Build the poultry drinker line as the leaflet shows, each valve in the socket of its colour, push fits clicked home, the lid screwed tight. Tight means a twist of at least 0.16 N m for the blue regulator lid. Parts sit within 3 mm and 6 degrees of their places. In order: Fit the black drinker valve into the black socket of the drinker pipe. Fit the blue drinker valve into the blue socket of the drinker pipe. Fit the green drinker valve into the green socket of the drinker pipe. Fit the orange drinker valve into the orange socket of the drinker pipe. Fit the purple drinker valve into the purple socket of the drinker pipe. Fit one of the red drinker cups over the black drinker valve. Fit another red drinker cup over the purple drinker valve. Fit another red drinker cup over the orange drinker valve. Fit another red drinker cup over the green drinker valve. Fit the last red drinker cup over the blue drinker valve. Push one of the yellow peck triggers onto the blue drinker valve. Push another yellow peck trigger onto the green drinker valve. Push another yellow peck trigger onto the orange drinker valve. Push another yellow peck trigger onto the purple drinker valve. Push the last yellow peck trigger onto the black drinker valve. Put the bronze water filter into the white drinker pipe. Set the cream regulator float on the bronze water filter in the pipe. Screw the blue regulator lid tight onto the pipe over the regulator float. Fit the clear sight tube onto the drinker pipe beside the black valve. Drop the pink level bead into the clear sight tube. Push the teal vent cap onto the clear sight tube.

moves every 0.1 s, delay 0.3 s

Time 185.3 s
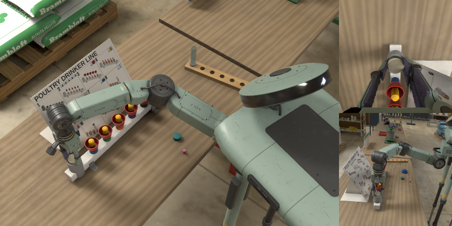C553 R410853467500600500422500563040e491803505

hold
hold
hold
hold
hold
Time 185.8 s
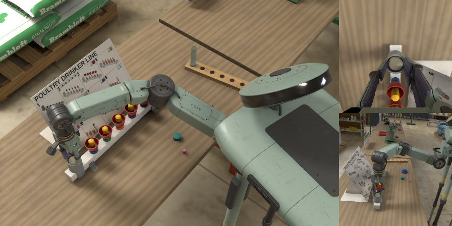C553 R410853467500600500422500563047e491803505

hold
hold
R504490502500500500507
R511480506
R526478513
